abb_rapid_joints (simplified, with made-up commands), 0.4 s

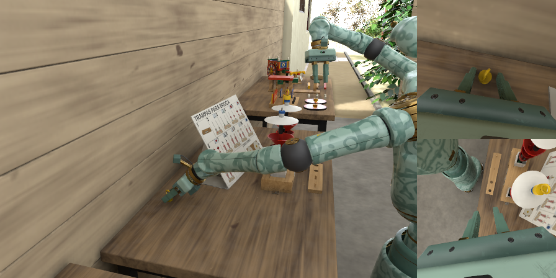R joints 130 29 -87 84 -99 129 -118, 491 -111 1108, -18 19 -96, 71 70 0, 30. L joints 80 40 -75 40 -139 37 27, 766 507 768, 69 26 -67, 33 -94 -2, 46. Torso joints 212. Base. Camera -12 1258 1344, 59 -74 -33, -79 -62 -2
T_ROB_R: MoveAbsJ [130.0,29.3,-87.4,84.3,-99.3,128.7,-118.0], v10, fine, tool0;
T_ROB_R: g_MoveTo 30.0;
T_ROB_L: MoveAbsJ [79.5,39.7,-75.4,39.8,-138.9,36.8,27.1], v10, fine, tool0;
T_ROB_L: g_MoveTo 45.9;
Set_torso [212.2];
Set_base [0.0,0.0,0.0];

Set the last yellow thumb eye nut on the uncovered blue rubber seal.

T_ROB_L: MoveAbsJ [79.6,39.3,-75.3,39.1,-138.4,36.6,26.6], v10, fine, tool0;
T_ROB_L: g_MoveTo 22.9;
